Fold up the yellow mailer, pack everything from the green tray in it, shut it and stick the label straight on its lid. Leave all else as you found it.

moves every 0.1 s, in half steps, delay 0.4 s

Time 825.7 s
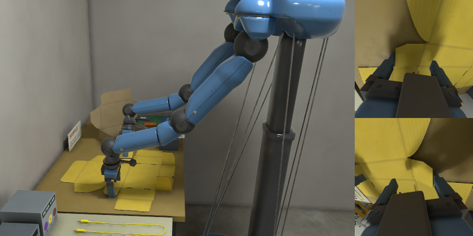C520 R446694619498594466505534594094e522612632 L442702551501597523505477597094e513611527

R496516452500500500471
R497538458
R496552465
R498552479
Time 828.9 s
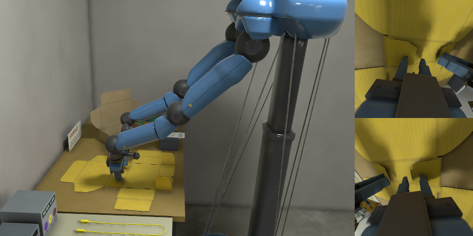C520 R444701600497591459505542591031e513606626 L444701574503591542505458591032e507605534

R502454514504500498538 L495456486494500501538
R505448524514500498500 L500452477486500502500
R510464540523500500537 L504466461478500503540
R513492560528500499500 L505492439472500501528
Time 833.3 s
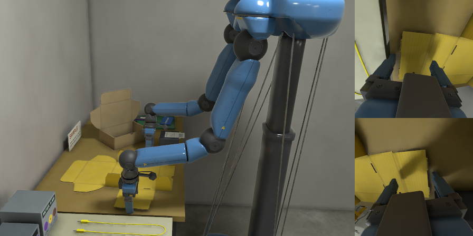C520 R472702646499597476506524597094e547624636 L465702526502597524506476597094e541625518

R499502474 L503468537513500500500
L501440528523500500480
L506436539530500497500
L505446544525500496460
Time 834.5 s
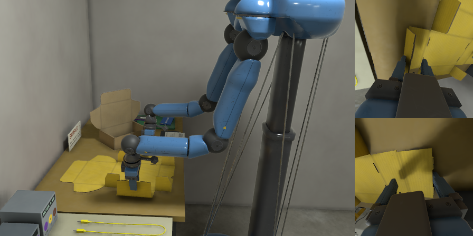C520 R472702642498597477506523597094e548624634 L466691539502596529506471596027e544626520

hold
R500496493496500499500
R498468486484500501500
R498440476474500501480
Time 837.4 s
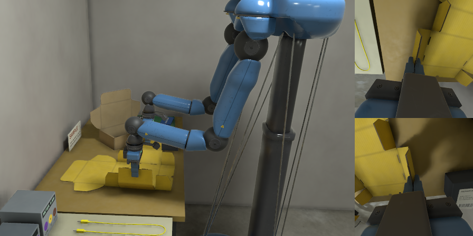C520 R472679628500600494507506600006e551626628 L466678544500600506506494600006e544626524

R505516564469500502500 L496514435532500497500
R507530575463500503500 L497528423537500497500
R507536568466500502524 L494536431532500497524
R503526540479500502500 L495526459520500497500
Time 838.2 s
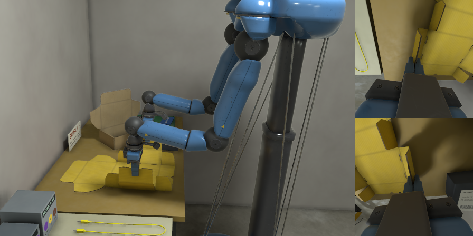C520 R472681630499599484506516599006e551626630 L466680541501599516507484598006e545626522

hold
hold
R503468510497500500500 L499460492504502501500
R508438516496500502500 L498424486509510502500
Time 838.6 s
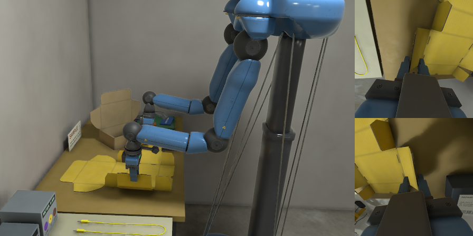C520 R472682632499598481506519598031e551626631 L466681539501598519507481598031e545626521

R524440511498500509503 L500436507508530506500
R543460499501500516505 L504466538506550512503
R556480489503500522500 L505488554506560515500
R563490482505500526503 L506500559506562515500
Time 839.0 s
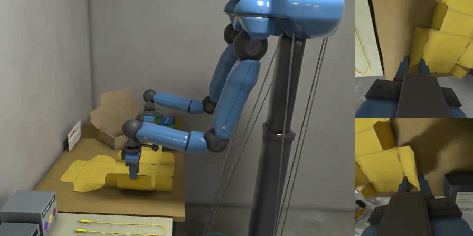C520 R472677634498598480506520598030e551626631 L466675538501598521508479597030e545626521

R567496477505502526500 L505514566504560515500
R563502475508502526500 L505528571502560517500
R553512472508502526500 L504538575501562516500
R545522469511504526500 L503544580501562516500
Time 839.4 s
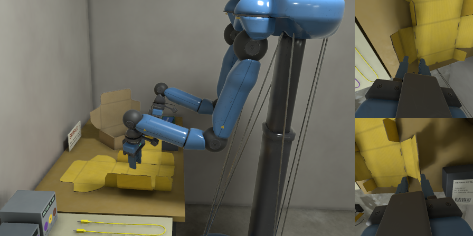C520 R482669633485597481503520598039e564628629 L466668546501597526546476586030e544626522

R539530467511504526500 L504548582501560516500
R537534467511504526500 L504548582500560517500
R535536466512506524500 L503548580500560517500
R535536466512506524500 L504550575501556516500
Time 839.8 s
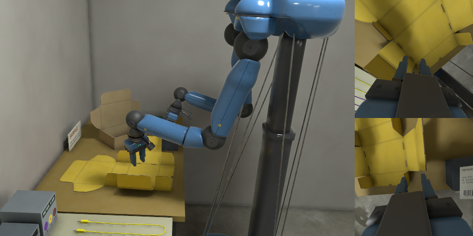C520 R495671627465593487502514599039e591627625 L467675562502597526582483554033e543625526

R532534467510506523500 L503562557500542513500
R529532467509504522500 L499572534501526508500
R520520477506502515500 L499552514500512503500
L499520504
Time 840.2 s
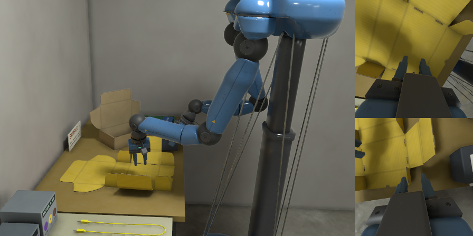C520 R503678620448586498504505600039e610620631 L468686580502597524599495511033e539623532

hold
hold
hold
hold
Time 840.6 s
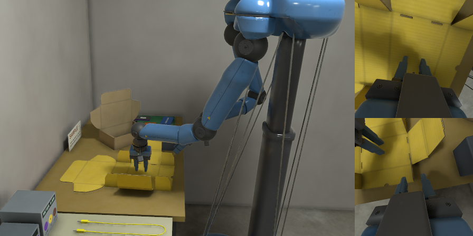C520 R508684614437578504506500600039e613616649 L468698587502597524600499493033e535621536

hold
R500498500 L500498500
L501498498
hold
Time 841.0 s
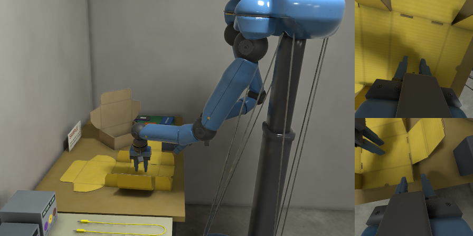C520 R508684614438578504506500600039e612616649 L468698587502597524600500494033e535621537

hold
hold
R476530499 L497522498
R450558500499502502500 L495542496502502501500
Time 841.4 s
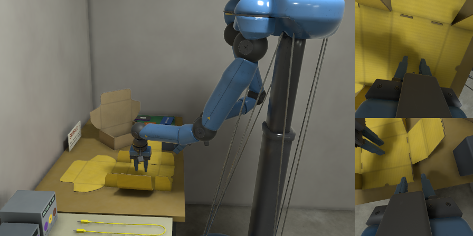C520 R508684614438578504506500600039e613616649 L468698587502597524600500494033e535621536

R447558501 L497542498
R462544501500500500500 L497530498
R482524501 L501524498
R492508501
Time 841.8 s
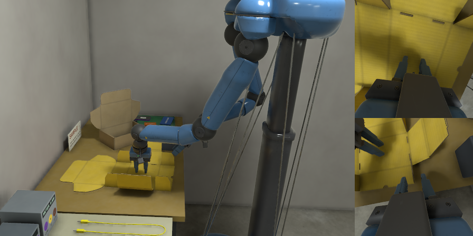C520 R505688614437578504506500600039e611618647 L468701587502597524600500494033e534621537

R494502501 L501524498498500499500
R494502501500500500461
hold
hold
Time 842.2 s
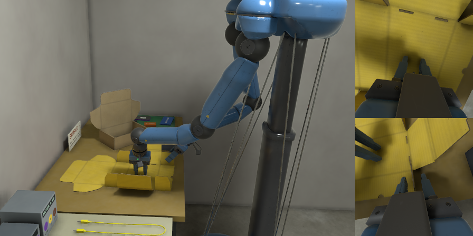C520 R499696614437577504507500600039e604622640 L467704587501597525600501493033e532620538

R497500500
hold
hold
hold
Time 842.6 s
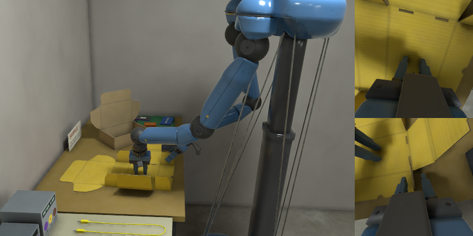C520 R498696614437577504507500600039e604622640 L467704587501597524600500493033e532620538

hold
hold
hold
R491496498501500486500
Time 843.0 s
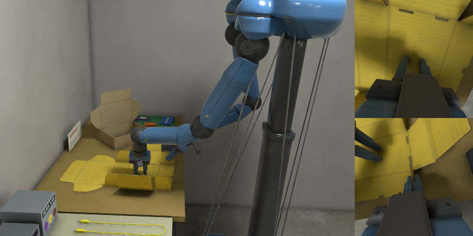C520 R498696614436577504507500600007e604622640 L467704587501597524600500493033e532620538

R486492495500500470500
R481490496498500466500
R477490498495500466500
R471490499495500466500
R466492499498502466500
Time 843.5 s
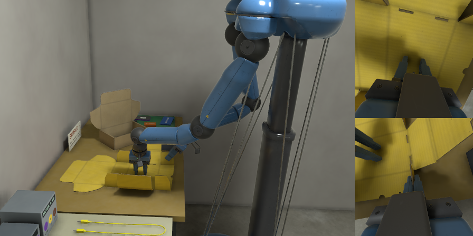C520 R497695614443582504507500600006e603623639 L467704587501597524600500493033e532620538

R458494499498502466500
R453498500495502466500
R449504502494504468500
R447512501497504468500
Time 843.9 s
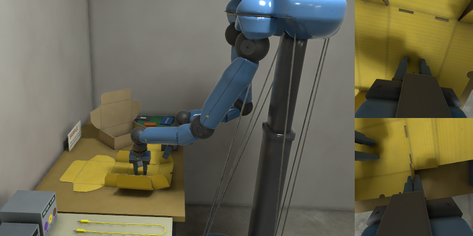C520 R494693613468595502506499600006e591626632 L467704587501597524600501493033e532620538

R450520500498502469500
R454528501497504473500
R462532501498504476500
R472534501497504480500 L504518498
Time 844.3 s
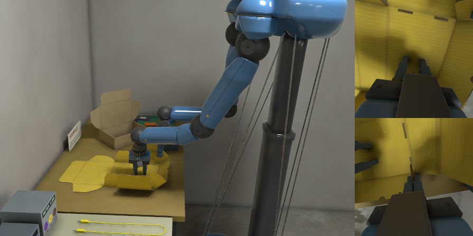C520 R487692614496600500505500600007e571628627 L467704587501597524600501493033e532620538

R483526500500502490500 L504484498
R494518498 L504442498
L500408500
L510404500502500501505
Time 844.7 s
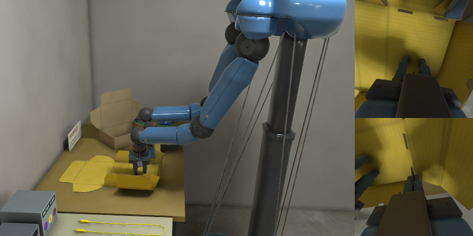C520 R479695614519598499505500600007e548625624 L467704587501597524600501493033e532620538

L535424503504500501500
L562452507507500498509
L581484508510500497500
L584514508511500498494
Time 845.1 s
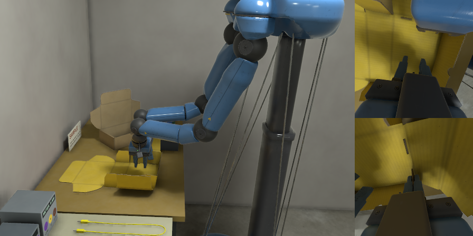C520 R477697614522598499505500600006e542623624 L467690587501597524600500493033e536622536

L561550505
L530574503504500498500
L510566503
R503512500500502500500 L502544501
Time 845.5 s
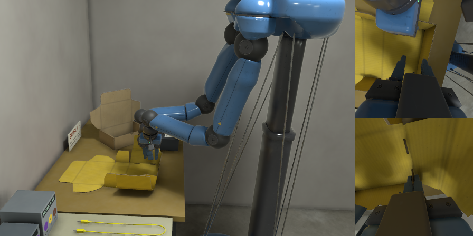C520 R477697614521598499505500600006e543623624 L484683588502595531600501493042e551627529

L498520499
hold
hold
R503512500500502503524 L500500500500500500466
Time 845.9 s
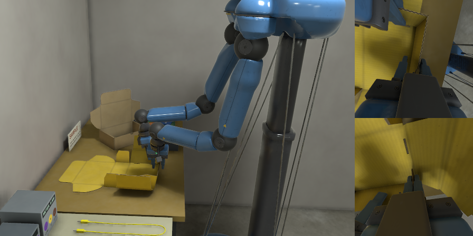C520 R477697614521598499506500600006e543623624 L488695589502595532600500493034e553627528

hold
hold
hold
hold
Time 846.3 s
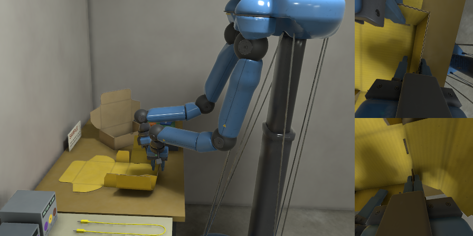C520 R477697614521598499506500600006e543623624 L488697589502595533600500493034e553627528

hold
hold
hold
hold
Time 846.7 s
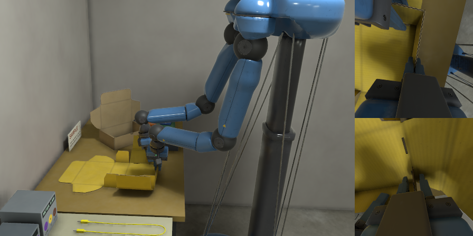C520 R478698614521598499506500600030e543623624 L488697589502595533600500493007e553627528

hold
L500502500
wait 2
R498454499500498503500 L502506501
R494412501500494507509 L502510501
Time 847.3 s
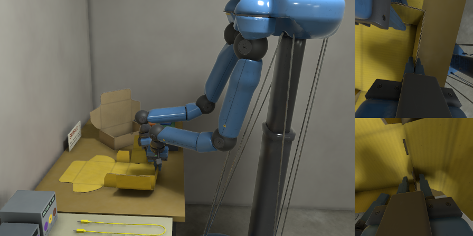C520 R478698614520598499507500600030e543623624 L488697589502595533600501493007e553627528

R481420508498472509500 L503514500
R464448515496450509519 L503518500
R452470517496438509500
R450482517496436509509
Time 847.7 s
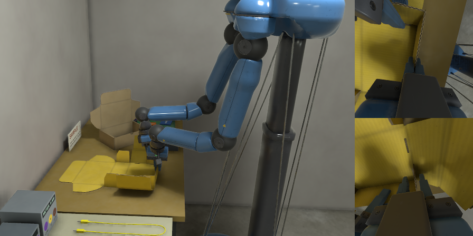C520 R477691614518598499505500600030e545624624 L488697589502595533600500494007e553627528

R450486517496436509500
R450486517496434509510 L503518500
R449490515496434509500
R447494511494434508512
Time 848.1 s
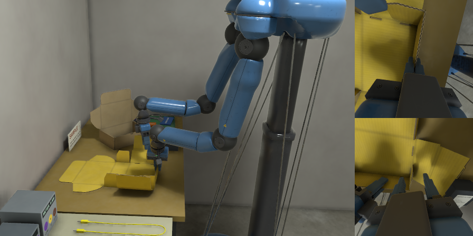C520 R470680617511599502468502595056e543623624 L488697589501594533600501494007e553627528

R444502505495432504500
R443512500496432499511
R440524493496434495500
R444536491498438493500
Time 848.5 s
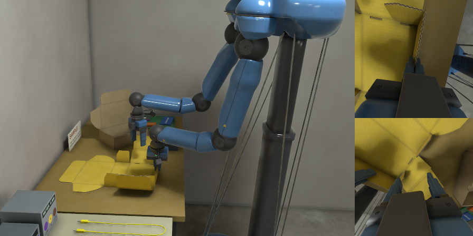C520 R459678620503600501426501567075e538621625 L488697589501594533600501494007e553627528

R463560493498458496500
R482582497500480497500
R496564499498492499500
R500526500
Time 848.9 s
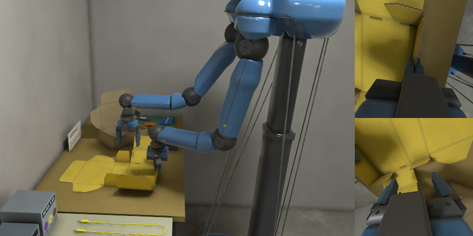C520 R445682619506600500402506516092e520612624 L487697589501594533600501494007e553627528

hold
hold
R497502500
hold
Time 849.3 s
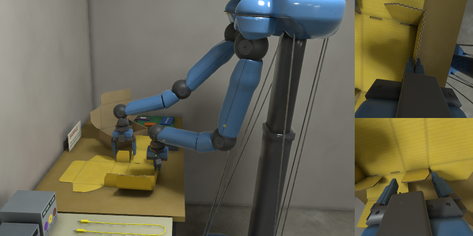C520 R443694618507600499400507506092e513605623 L487697589501594533600501494007e553627528

R500502500
R510502500
R521498498
R527486497
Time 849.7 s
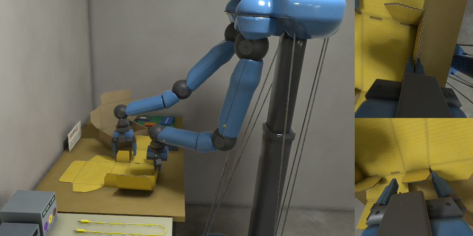C520 R443694618507600499400507507092e513606624 L487697589501594533600501494007e553627528

R535478496
R541476495
R544478495
R549482494
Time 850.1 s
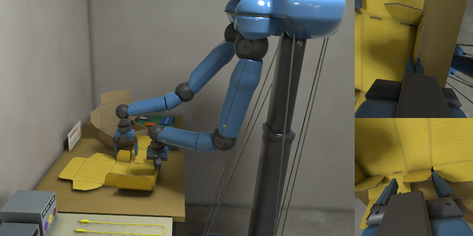C520 R446693618506600499400506507093e517609624 L487697589501594533600501494007e553627528

R558490493
R560498493
R558504493
R555512493
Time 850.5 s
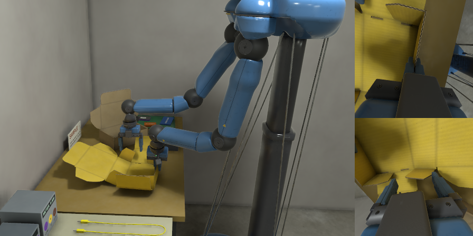C520 R453686617504600499400504507093e527616624 L488697589502594533600500493007e553627528

R546518495500498493488
R535524496501500496500
R521526498501500498474
R511528498500500503500
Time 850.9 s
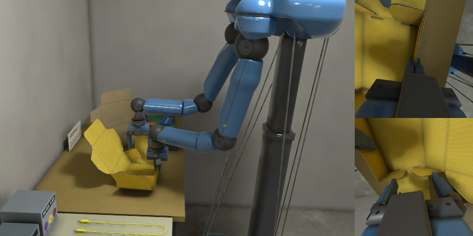C520 R464684615504600499400504507092e539622624 L488697589502594533600501493007e553627528

R504524498499500504478
R501518498
R496520499500500500500 L503518500498500499527
hold
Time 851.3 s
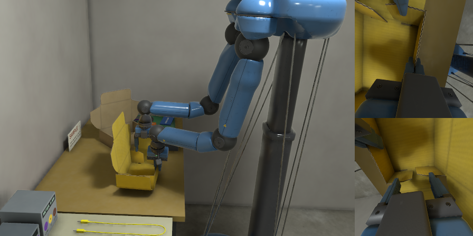C520 R470687615502600500400502507071e547625624 L488697589502594533600501493007e553627528

hold
hold
hold
hold
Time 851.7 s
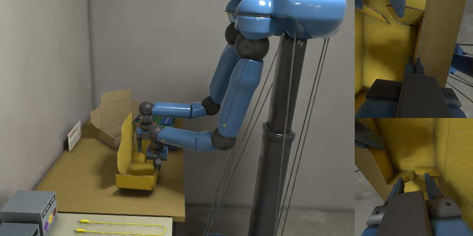C520 R471688614500600500400500507056e549625624 L487697589502594533600500493008e552627528

hold
hold
hold
hold
L494502501
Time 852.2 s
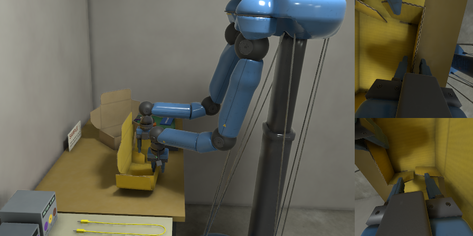C520 R471688614500600500400500507056e549625624 L488699589502595532600500493034e552627528

hold
L494502501
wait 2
L496494502
L496458502
L497420498500498500497
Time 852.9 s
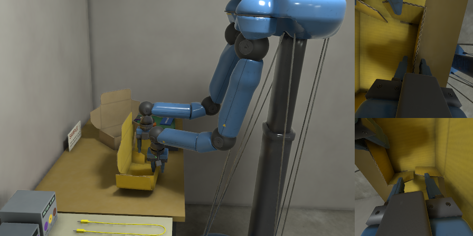C520 R471688614500600500400500507055e549625624 L488699589502595532600500493034e552627528

L491410486500490497500
L484418468498482493500
L470438443494468488500
L461458421491454486485
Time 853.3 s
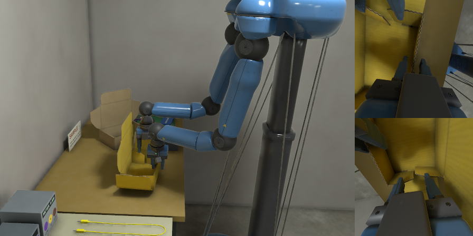C520 R471688614500600500400500507056e549625624 L488692589502595533600500493034e553627528

L456468412492448484500
L455472409492446484492
L455472409491446486500
L456472408491446486492
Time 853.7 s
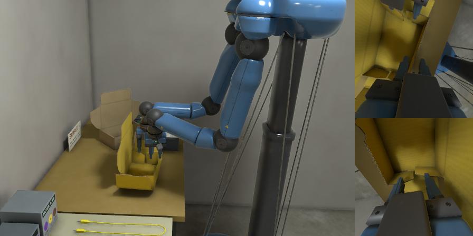C520 R471688614500600500400500507056e549625624 L484676579501595530599495513024e554627526

L459476407492446484500
L456480408492446484500
L458492406495450486500
L459504405496452489500
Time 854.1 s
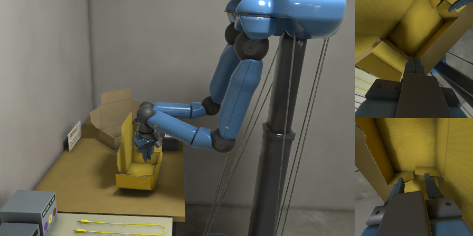C520 R471688614500600500400500507056e549625624 L475669559500597525585487551001e551627524

L460514406496454489500
L462522410498456489500
L466542422500460490500
L469564435502464491500
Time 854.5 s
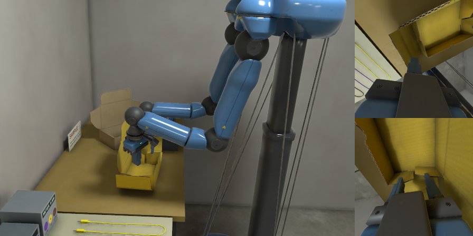C520 R471688614500600500400500507056e549625624 L467665538501598522557481580000e544626522

L477582458505472494500
L484596478508480496500
L486600492509486494500
L488594506514488495500
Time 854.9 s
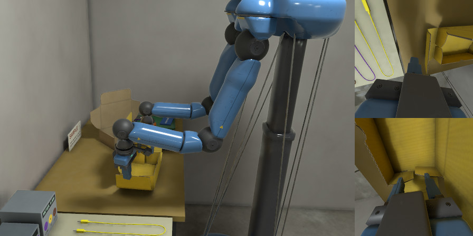C520 R471688614500600500400500507056e550625624 L460672519502597522526478594000e538624517

L494568538522492497500
L502540564527496497500
L503516547518500499500
L500504517
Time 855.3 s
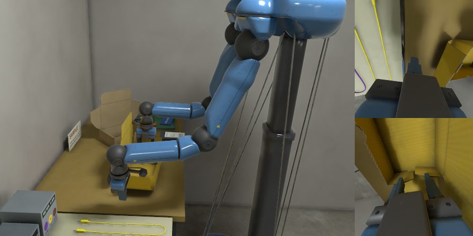C520 R471688614500600500400500507056e550625624 L457692515503595530511470595000e532622513

hold
hold
L496494515508500499500
L499486529517500498500
